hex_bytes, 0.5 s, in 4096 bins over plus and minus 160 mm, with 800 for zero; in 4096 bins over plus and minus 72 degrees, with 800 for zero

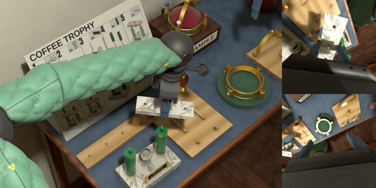R 386 839 997, 0 100 0, 90 0 44, 110. L 70 963 734, -8 99 -6, -8 -7 -99, 54. Camera 1935, 0 78 63, 100 0 0

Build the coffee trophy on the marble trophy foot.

7F58017F98008008000005D0BC57F783588D3BB9AA
